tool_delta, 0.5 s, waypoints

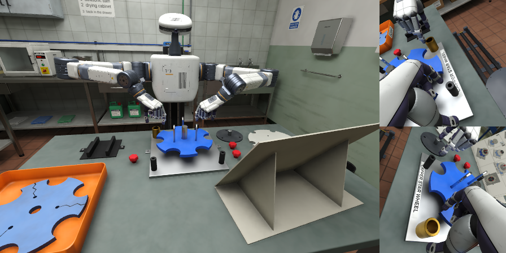R -156 335 743, 0 100 0, 98 0 -18, 44, tips 15 6 125, 15 87 125, 6 44 74, -10 41 66, -22 39 60. L 86 334 787, -6 97 25, 98 0 21, 44, tips 15 -6 125, 15 -87 126, 6 -43 74, -10 -40 66, -21 -39 59. Base. Camera 420, 1 44 90, 100 -3 0

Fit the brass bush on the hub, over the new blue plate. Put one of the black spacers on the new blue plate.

R500500500500500500499t500501500i500499500m500500499r500500499l501500500 L512463503499500500501t501499500i500500500m500499499r500500500l500500500 B500500500
